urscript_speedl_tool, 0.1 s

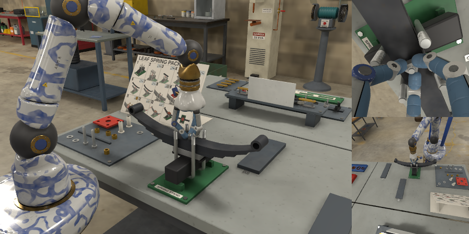R 37 425 902, 1 100 0, 100 -1 -4, 12, tips 0 -13 145, 17 1 146, -5 11 144. Base. Camera 1441, -1 38 93, 100 2 0

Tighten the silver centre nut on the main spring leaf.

speedl(in_tool([0.007, -0.007, -0.048, 0.01, 0.00, -0.07]), a=5)
rq_move(235)
set_thumb([0.000, 0.000, 0.000])
set_index([0.000, 0.000, 0.000])
set_middle([0.000, 0.000, 0.000])
set_base([0.000, 0.000, 0.00])
